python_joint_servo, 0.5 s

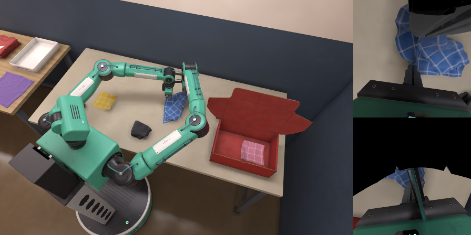R joints 110 28 -106 70 114 -88 -84, 708 -180 936, -4 11 -99, 83 55 3, 2. L joints 105 -3 -107 60 111 -83 -3, 663 -98 868, 0 1 -100, -89 -46 0, 2. Torso joints 463. Base. Camera -82 -613 2019, 46 28 -84, 53 -85 1
right.servo_j([1.915, 0.489, -1.852, 1.220, 1.996, -1.530, -1.473])
right.gripper.move(0.002)
left.servo_j([1.827, -0.051, -1.859, 1.054, 1.937, -1.450, -0.047])
left.gripper.move(0.002)
torso.move(0.463)
base.move(0.000, 0.000, 0.000)

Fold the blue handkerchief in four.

right.servo_j([1.920, 0.490, -1.851, 1.229, 1.993, -1.533, -1.486])
right.gripper.move(0.004)
left.servo_j([1.840, -0.035, -1.865, 1.077, 1.946, -1.446, -0.048])
left.gripper.move(0.003)
